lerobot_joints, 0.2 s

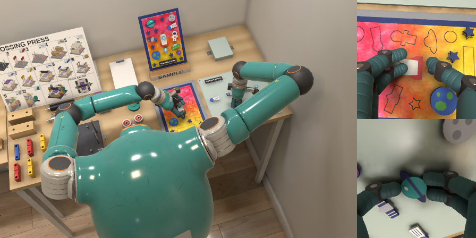R joints 68 95 -89 108 89 -53 -122, 358 -455 -1, 0 -1 -100, -87 49 -1, 28, tips 0 -27 129, 12 16 130, -12 20 130. L joints 78 15 -74 88 -113 52 -93, 384 -213 36, 3 -59 -81, -100 -1 -2, 25, tips 0 22 145, 12 -21 146, -12 -20 146. Torso joints 472. Base. Camera -483 -23 1381, 52 -10 -85, -26 -96 -4
{"right_j1.pos": 67.8, "right_j2.pos": 95.0, "right_j3.pos": -89.3, "right_j4.pos": 108.2, "right_j5.pos": 88.6, "right_j6.pos": -53.4, "right_j7.pos": -121.7, "right_grip.pos": 22, "right_thumb_x.pos": 0.0, "right_thumb_y.pos": -27.2, "right_thumb_z.pos": 129.1, "right_index_x.pos": 11.5, "right_index_y.pos": 15.8, "right_index_z.pos": 130.2, "right_middle_x.pos": -11.5, "right_middle_y.pos": 19.8, "right_middle_z.pos": 130.1, "left_j1.pos": 78.0, "left_j2.pos": 15.3, "left_j3.pos": -74.0, "left_j4.pos": 88.0, "left_j5.pos": -112.6, "left_j6.pos": 51.8, "left_j7.pos": -93.0, "left_grip.pos": 20, "left_thumb_x.pos": 0.0, "left_thumb_y.pos": 22.1, "left_thumb_z.pos": 145.3, "left_index_x.pos": 11.5, "left_index_y.pos": -20.7, "left_index_z.pos": 146.4, "left_middle_x.pos": -11.5, "left_middle_y.pos": -19.6, "left_middle_z.pos": 146.4, "t1.pos": 471.8, "forward.pos": 0.0, "left.pos": 0.0, "turn_left.pos": 0.0}

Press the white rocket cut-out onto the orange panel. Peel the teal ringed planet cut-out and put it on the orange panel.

{"right_j1.pos": 67.8, "right_j2.pos": 95.0, "right_j3.pos": -89.3, "right_j4.pos": 108.0, "right_j5.pos": 88.5, "right_j6.pos": -53.2, "right_j7.pos": -121.8, "right_grip.pos": 9, "right_thumb_x.pos": 0.0, "right_thumb_y.pos": -21.3, "right_thumb_z.pos": 128.1, "right_index_x.pos": 11.5, "right_index_y.pos": 15.3, "right_index_z.pos": 129.2, "right_middle_x.pos": -11.5, "right_middle_y.pos": 16.9, "right_middle_z.pos": 129.1, "left_j1.pos": 77.6, "left_j2.pos": 14.8, "left_j3.pos": -74.3, "left_j4.pos": 86.5, "left_j5.pos": -111.6, "left_j6.pos": 51.7, "left_j7.pos": -94.2, "left_grip.pos": 23, "left_thumb_x.pos": 0.0, "left_thumb_y.pos": 22.3, "left_thumb_z.pos": 145.1, "left_index_x.pos": 11.5, "left_index_y.pos": -21.4, "left_index_z.pos": 146.3, "left_middle_x.pos": -11.5, "left_middle_y.pos": -26.6, "left_middle_z.pos": 149.4, "t1.pos": 470.8, "forward.pos": 0.2, "left.pos": -0.2, "turn_left.pos": 0.0}
